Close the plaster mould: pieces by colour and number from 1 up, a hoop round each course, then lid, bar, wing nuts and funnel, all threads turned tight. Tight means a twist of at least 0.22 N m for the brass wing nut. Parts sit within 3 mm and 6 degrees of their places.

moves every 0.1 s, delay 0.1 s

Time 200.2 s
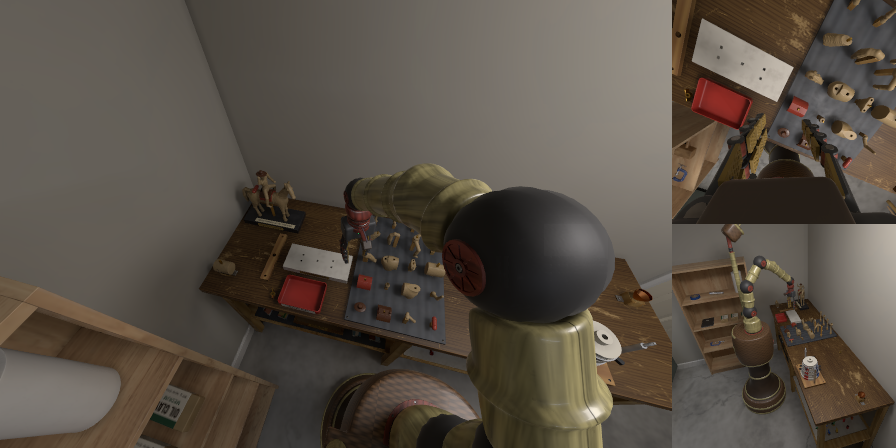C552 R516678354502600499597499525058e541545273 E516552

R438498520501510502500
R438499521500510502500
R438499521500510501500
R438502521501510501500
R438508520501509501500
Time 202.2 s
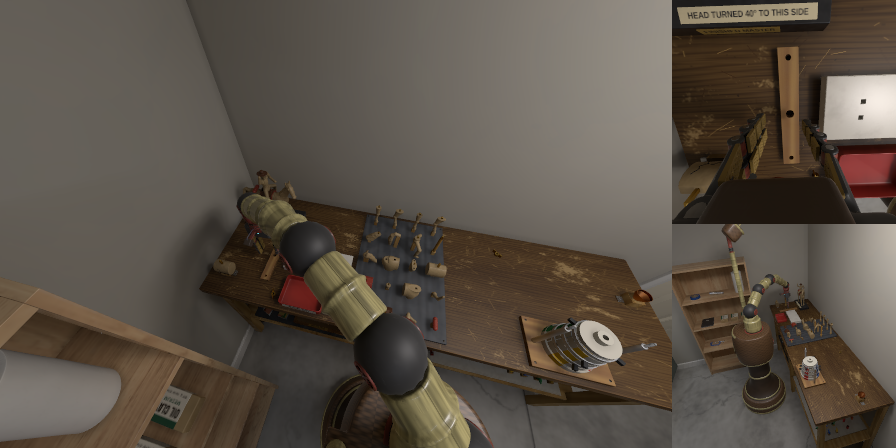C552 R432721383501600499598499478058e491602309 E516552

hold
hold
R502497498
R503497498
hold
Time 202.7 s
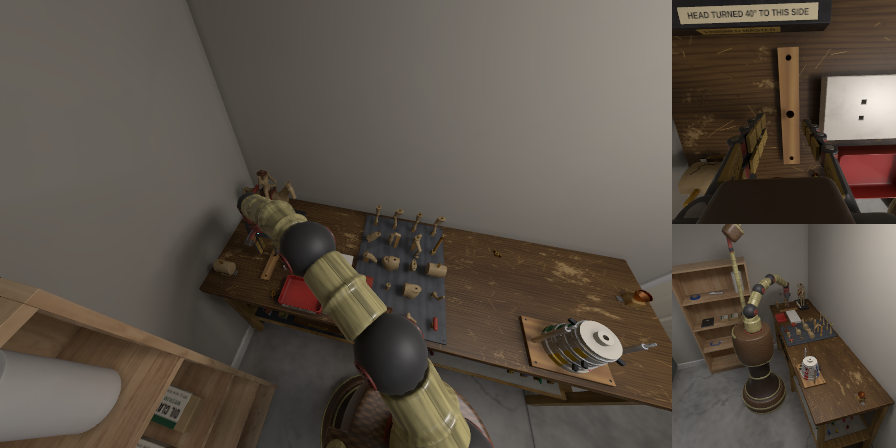C552 R433721383501600499598499478058e491602309 E516552

hold
hold
R504498495500500501500
R508500492
R509507492501500501500
R507514493
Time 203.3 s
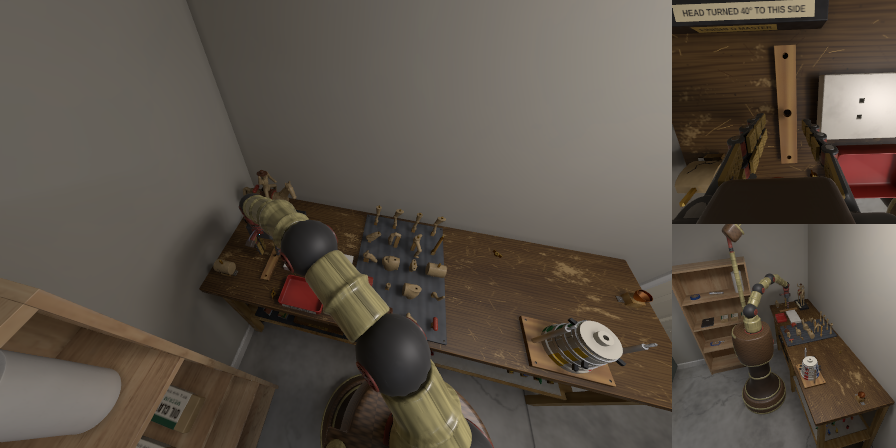C552 R434721382500600499597500478058e492600309 E516552

R504521496
R501522498500500500469
R500519499
R501513498500500500465
R501504499
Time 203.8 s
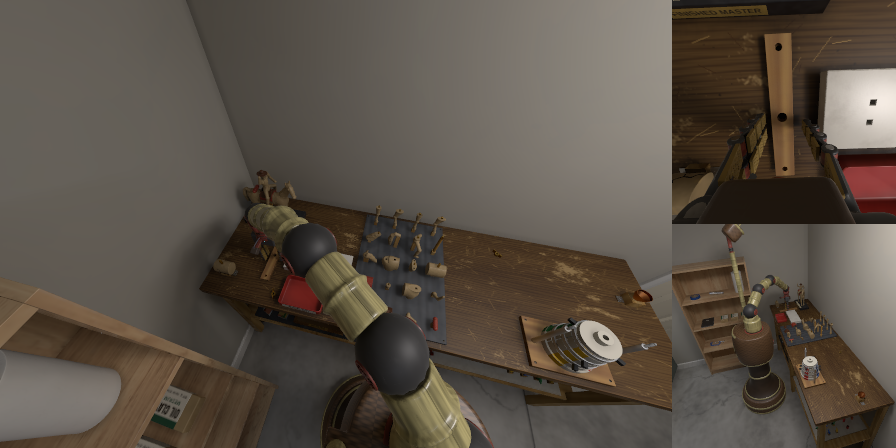C552 R436730381500600500597500478058e491605310 E516552

hold
hold
hold
hold
hold
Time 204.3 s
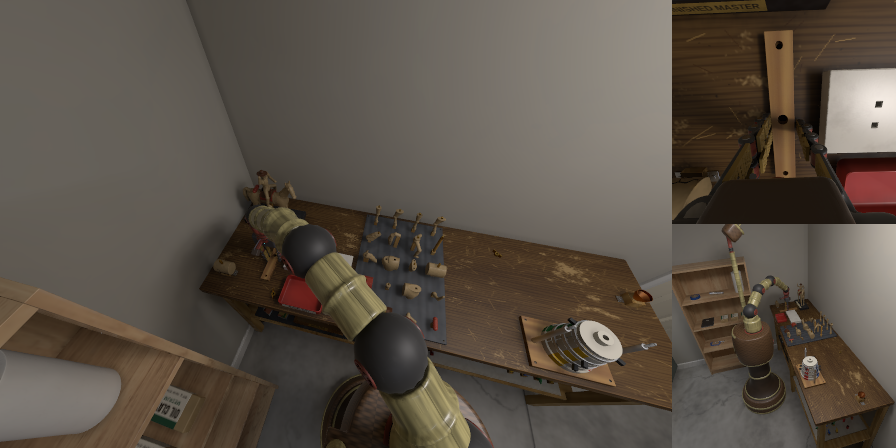C552 R436733381500600500598500478036e491606310 E516552

hold
hold
hold
R501497498
R501491498
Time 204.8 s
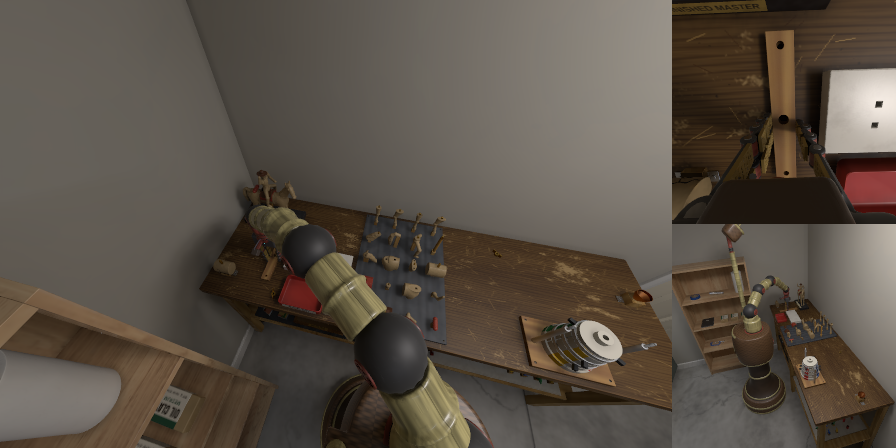C552 R436733381500600500598500478035e491606310 E516552

R502482498
R507466497501499500500
R515452494500497500500
R527442491500496500500
R537440488500494500500
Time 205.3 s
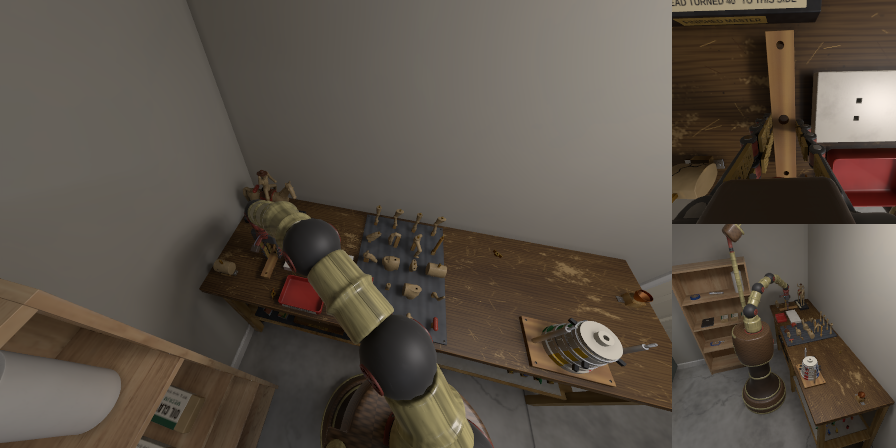C552 R439722379499600500598501480035e494596307 E516552

R545442486500493500500
R549444484499492499500
R551446484499492499500
R551448484499492499500
R554452483499492499500
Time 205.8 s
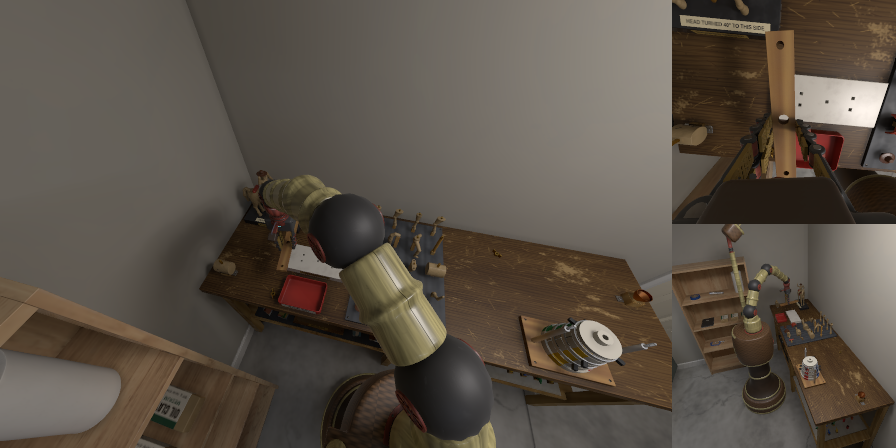C552 R459695373498600501600502492035e510569297 E516552

R558458482499491499500
R563471480499490499500
R565482480499489498500
R566492479500489498500
R566496480500489499500
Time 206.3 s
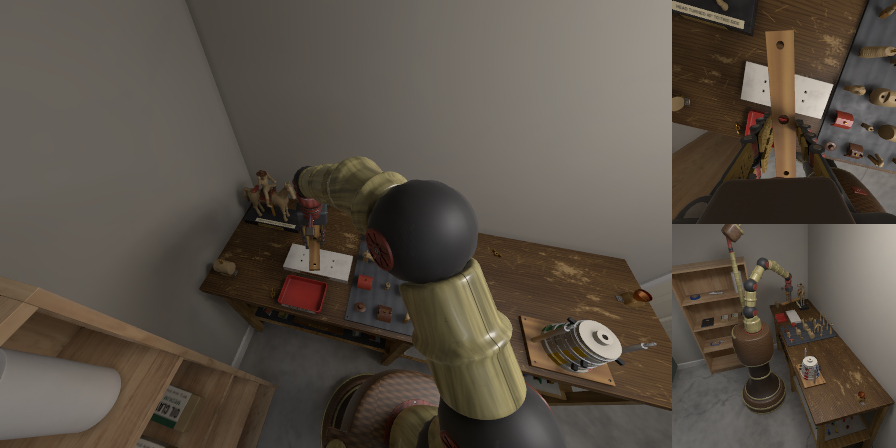C552 R487678365498600500600502508035e527552284 E516552

R567499479500490499500
R567498479500490499500
R566498479499490499500
R566498479499489499500
R566498479500489498500
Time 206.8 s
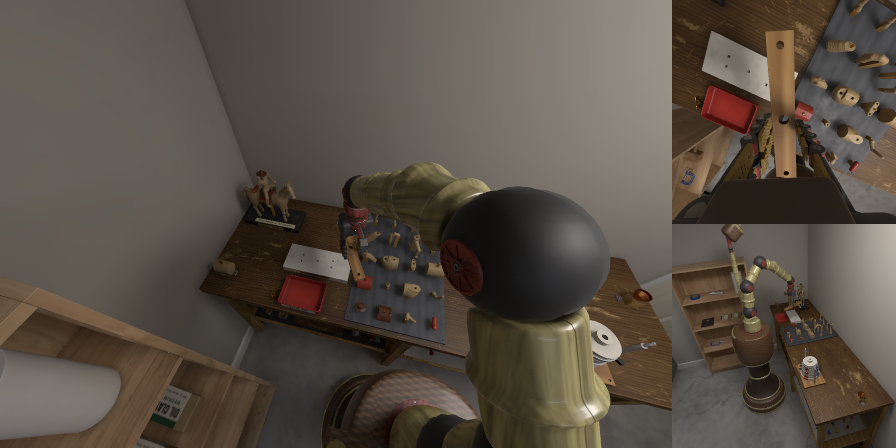C552 R519677355498600500597502526035e542545273 E516552

R566499479500489498500
R566499479500490499500
R567499479500490499500
R567498479500489499500
R567498479500489498500
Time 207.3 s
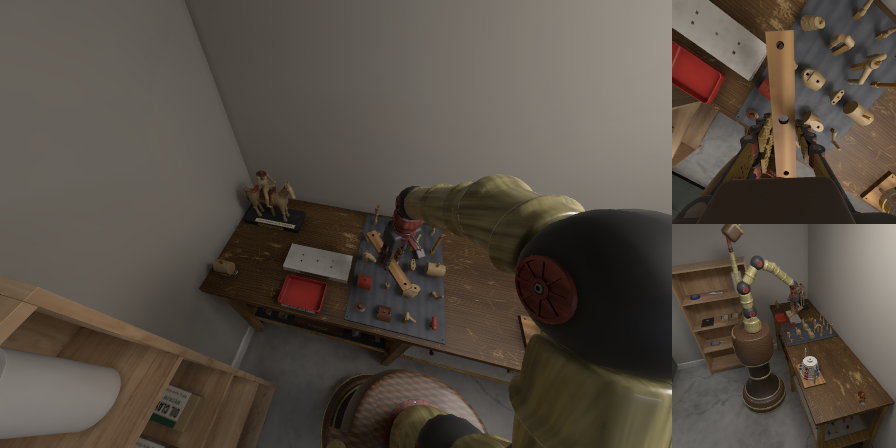C552 R551677345498600500590502543035e553541264 E516552

R566498479500489498500
R566499479500490498500
R567499480499490499500
R567499480499490499500
R567498480500489499500
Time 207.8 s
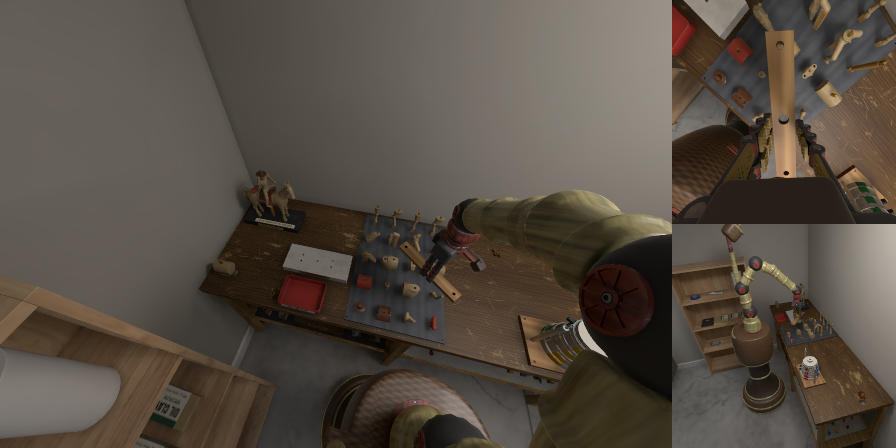C552 R583677336498600500581501559035e561540259 E516552

R567498479500489498500
R567498478500489498500
R566499478499490498500
R566499479500490499500
R566499479500489499500
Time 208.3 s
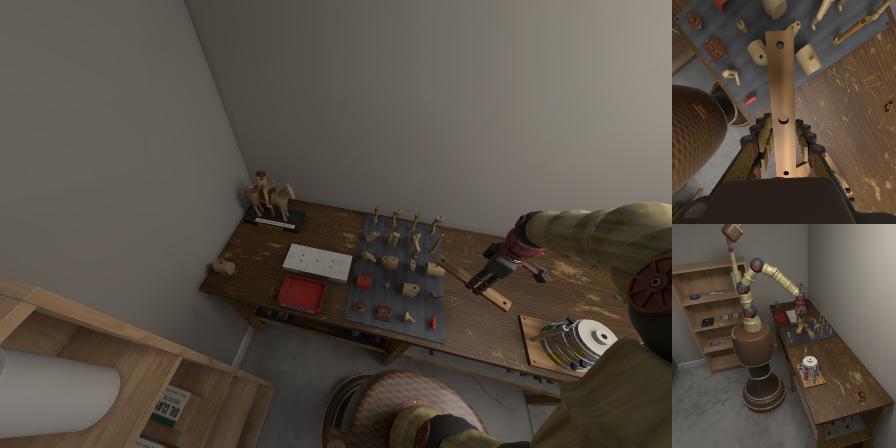C552 R615677326498600500568501573035e571541258 E516552

R567498479500489498500
R567498479499489498500
R566498479499490499500
R565499479500490499500
R565498479500489498500
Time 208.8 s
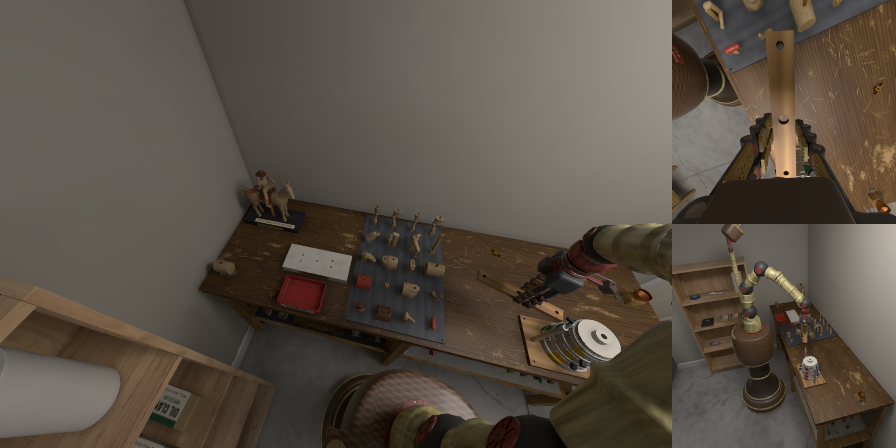C552 R648677316498600500554501584035e585545260 E516552

R566498479500489498500
R565498479500489499500
R565498479500490499500
R565498480500490499500
R563498480500490498500
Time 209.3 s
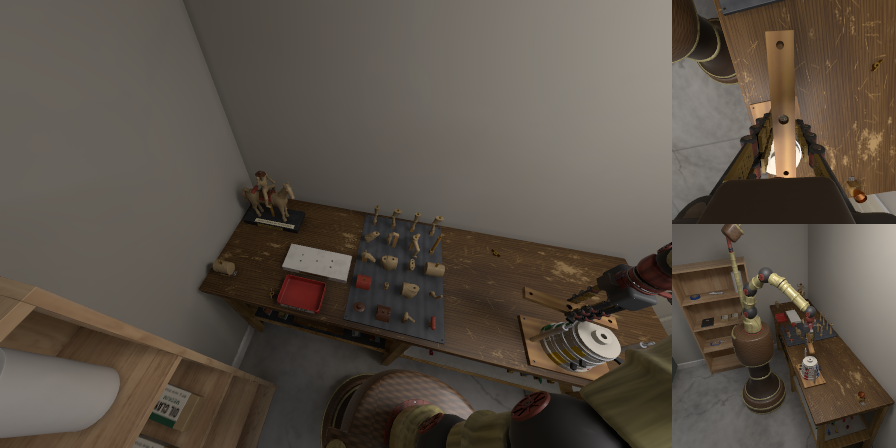C552 R680677306498600500537500593035e603553260 E516552

R554498482500491498500
R543499485500493498500
R527500491499495499500
R514502495
R504501498500499499500
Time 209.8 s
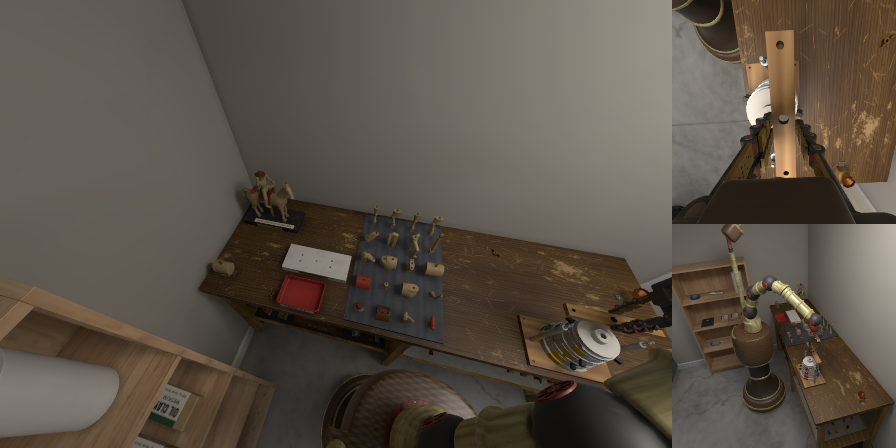C552 R704678298499600500524500597035e617562260 E516552

R500500499
hold
hold
hold
hold
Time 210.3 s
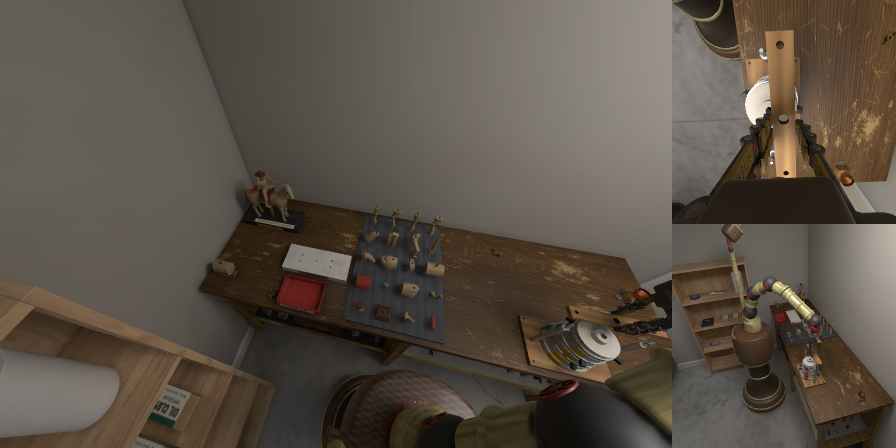C552 R705679298500600500524500597035e619562260 E516552

R498498500
R497498500
hold
hold
R498498499
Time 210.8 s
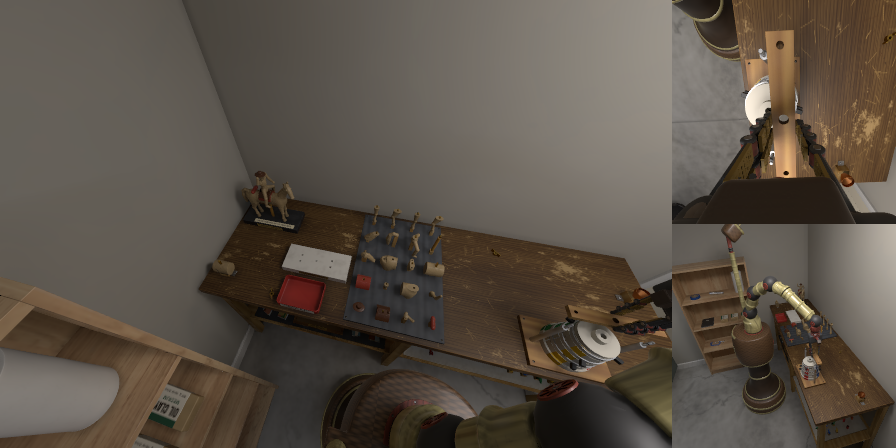C552 R705679298499600500524500597035e618562260 E516552

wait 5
R498499494
R496500488
R495501482
R494501480
R496503486
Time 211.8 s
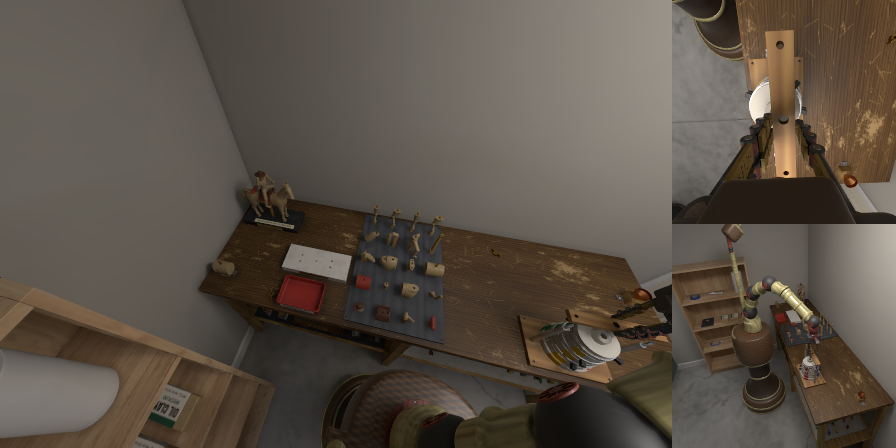C552 R704680294499600500524500597035e618561258 E516552

R497505494
R498507499
R499507500
hold
hold
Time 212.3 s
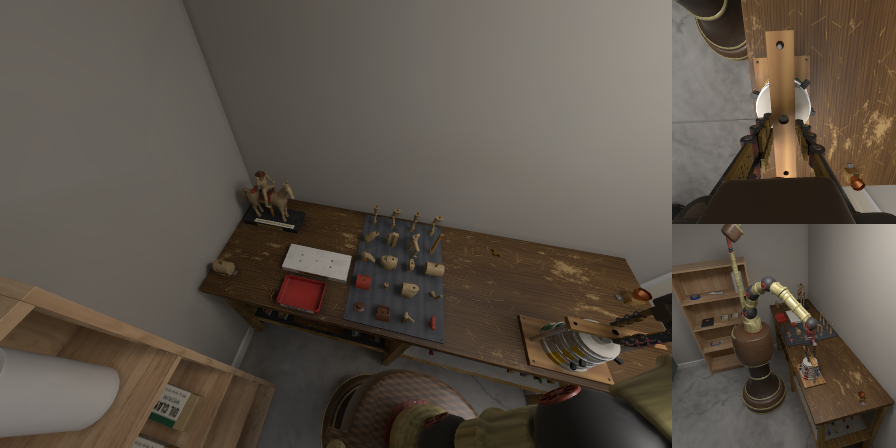C552 R703683291499600500523500597035e618562257 E516552

R498497498
hold
hold
hold
R499504500
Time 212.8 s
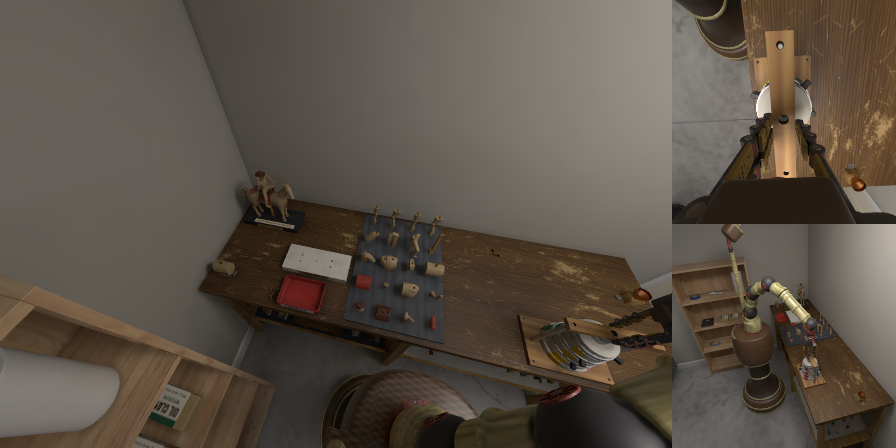C552 R703684291499600500524500597035e618562257 E516552

R499510500
R498515499
R499513499
R498507499
hold
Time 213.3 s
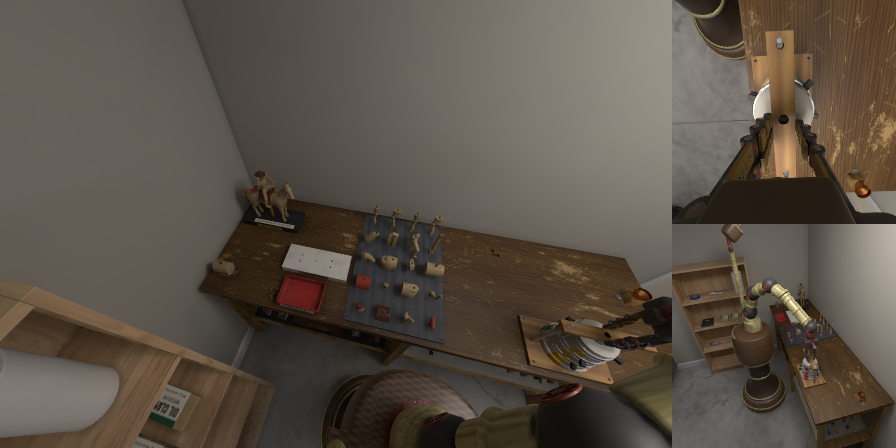C552 R703689291499600500524500597035e620564258 E516552

hold
R499500499500500500511
R499498499500500500515
hold
hold
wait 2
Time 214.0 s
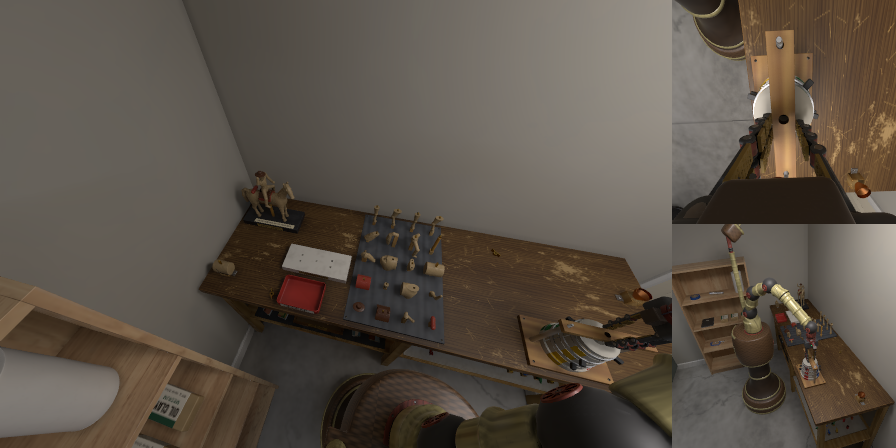C552 R703689291499600500524500597040e620564258 E516552

hold
hold
hold
R499492499
R498486499500500499486
R498481502
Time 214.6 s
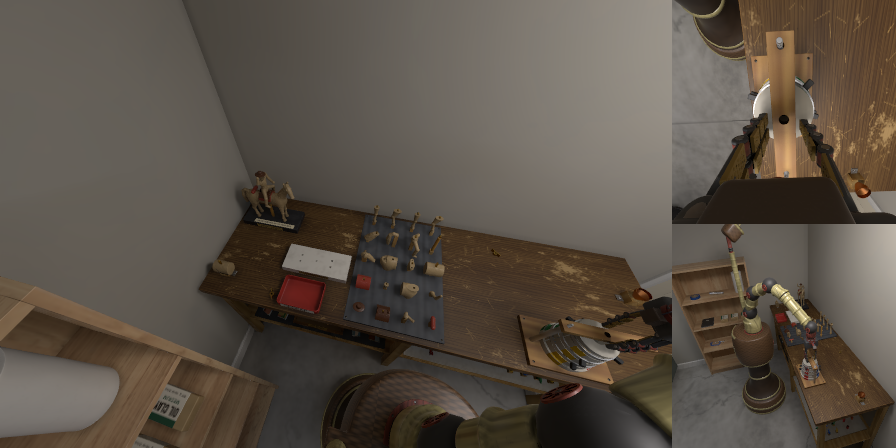C552 R703689291499600500524500597050e620564258 E516552

R496482506500501500500
R495487518500504500500
R492494530500507500500
R488499545500510500500
R486499555500513500500
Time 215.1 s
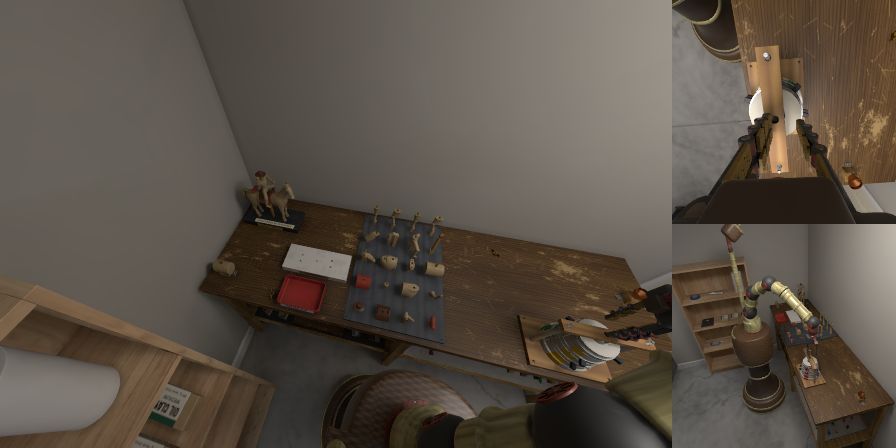C552 R702682296500600500527500596039e617562261 E516552

R484498561501514500500
R484498562501514500500
R484498562501514500500
R484498561501515500500
R484501561501515500500
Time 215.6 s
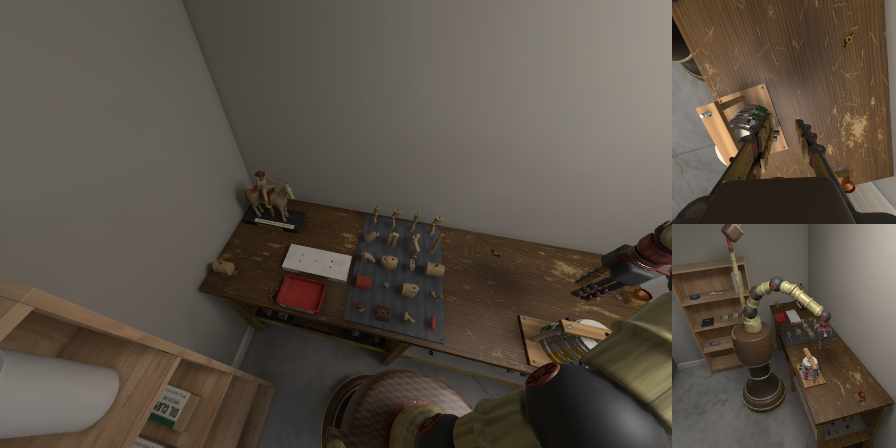C552 R696683324500600499548501588036e616567274 E516552

R485505562501514500500
R484515561501514500500
R485524560501514500500
R485534556501513500500
R487540552501512499500
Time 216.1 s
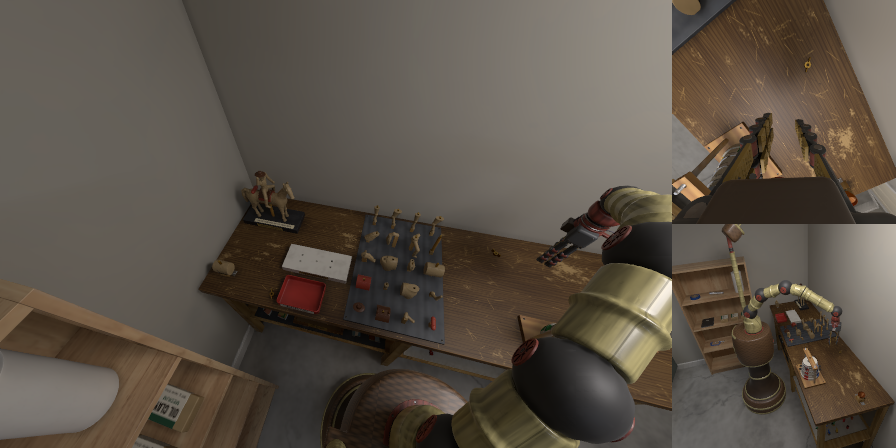C552 R688689358500600499570501571036e617579291 E516552

R487545548501511499500
R488546544501510499500
R490543537501509500500
R493537527501507500500
R496525515502504499500
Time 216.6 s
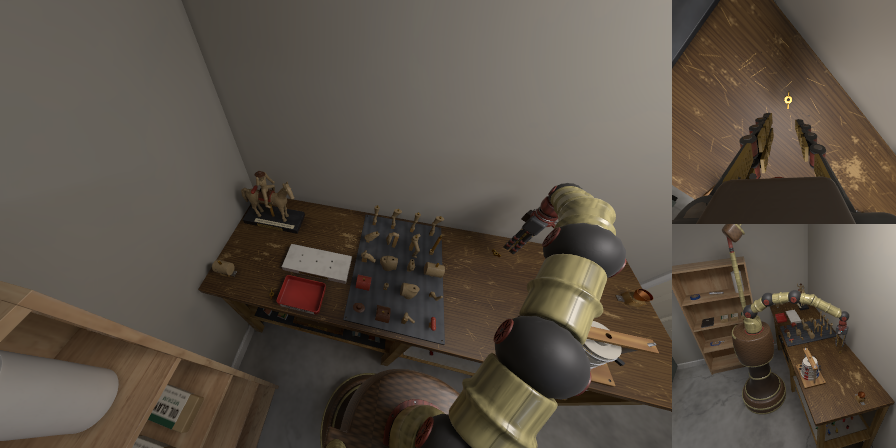C552 R682711381499600498582501557036e618603307 E516552

R498514505
R499503499
hold
hold
hold
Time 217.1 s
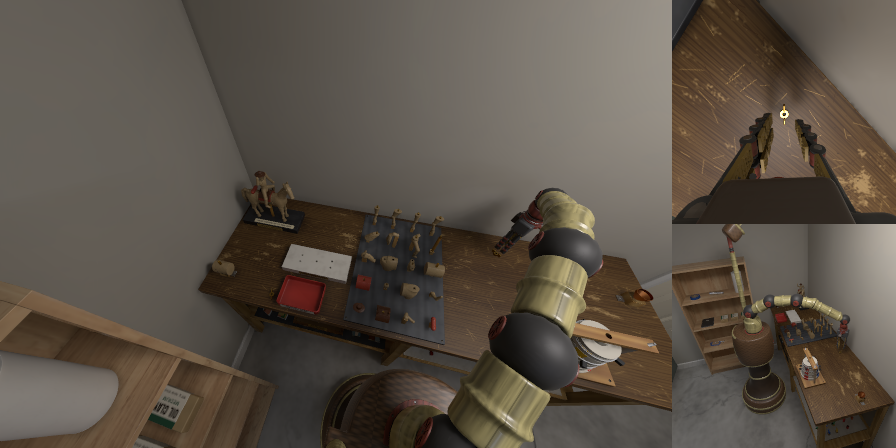C552 R681718386500600500584500554036e618609310 E516552

hold
R499498499
R498500500
R498505501500501500500
R498512501500502501500
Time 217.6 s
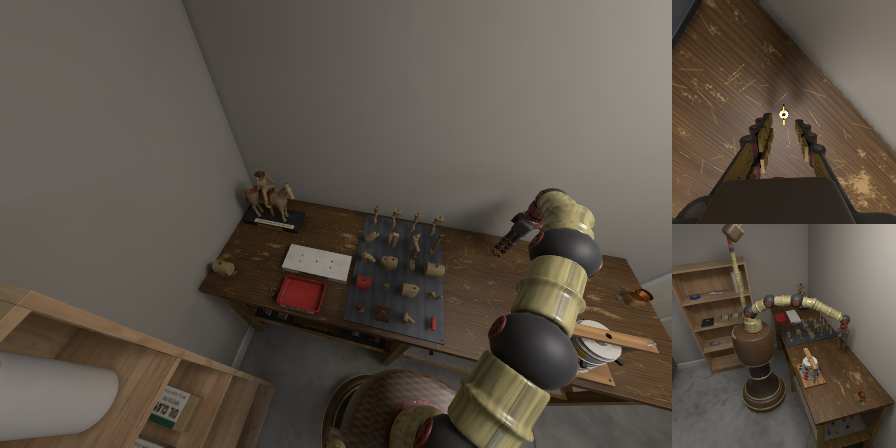C552 R682719386500600500584500554036e618609310 E516552

R499518500
R499523499
R498523499
R498520499500500499478
R498514499
